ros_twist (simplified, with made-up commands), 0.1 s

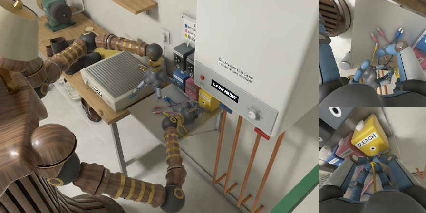R 850 74 913, 84 41 -35, -25 -26 -93, 9, tips 0 -14 178, 15 0 179, 1 15 178, -14 0 178. L 663 187 1010, 0 -1 -100, 29 96 -1, 29, tips 0 24 163, 146 0 157, 0 -24 163, -146 0 158. Base. Camera 144 -917 2115, 31 64 -70, 88 -47 -4

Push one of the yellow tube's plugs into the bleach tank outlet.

right_twist: {linear: {x: 0.047, y: 0.006, z: -0.002}, angular: {x: 0.00, y: 0.01, z: -0.08}}
right_gripper: {position: 0.000}
right_thumb: {thumb_x: 0.000, thumb_y: 0.016, thumb_z: -0.016}
right_index: {index_x: -0.018, index_y: -0.003, index_z: -0.019}
right_middle: {middle_x: -0.010, middle_y: -0.019, middle_z: -0.019}
right_ring: {ring_x: 0.027, ring_y: 0.010, ring_z: -0.018}
left_twist: {linear: {x: 0.000, y: 0.000, z: 0.000}, angular: {x: 0.00, y: 0.00, z: 0.00}}
left_gripper: {position: 0.028}
left_thumb: {thumb_x: 0.000, thumb_y: 0.000, thumb_z: 0.000}
left_index: {index_x: 0.000, index_y: 0.000, index_z: 0.000}
left_middle: {middle_x: 0.000, middle_y: 0.000, middle_z: 0.000}
left_ring: {ring_x: 0.000, ring_y: 0.000, ring_z: 0.000}
cmd_vel: {linear: {x: 0.000, y: 0.000}, angular: {z: 0.00}}
